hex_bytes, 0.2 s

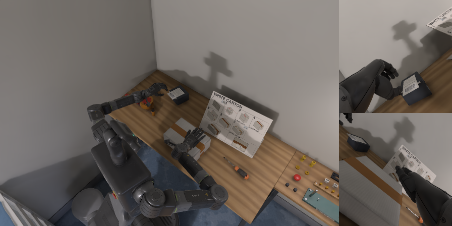R 96 1329 808, 20 94 28, 55 -34 76, 30, tips 55 104 74, 27 143 97, 4 153 102, -18 145 97, -40 123 85. L -82 1319 1246, 59 71 38, -59 71 -39, 30, tips 15 -25 124, 21 -69 125, 4 -69 125, -12 -70 121, -27 -72 109. Base. Camera 2273, -3 78 62, 100 3 0

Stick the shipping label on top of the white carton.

800800800800800800B108008008008008008008008008008008008008008008007FB8E2969800800800B817FE7E68038008107FD80080C8008008198007FF818800800800800
